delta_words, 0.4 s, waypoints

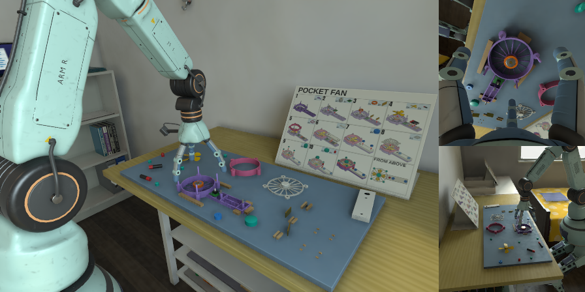R -91 352 728, 0 100 0, 68 0 73, 142, tips 0 -82 147, 71 41 147, -70 41 147. Base. Camera 441, -2 37 93, 100 6 0

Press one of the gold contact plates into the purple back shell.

R right 27 up 11 near 27 cw 5 close 26t500516500i484491500m515491500 B500500500
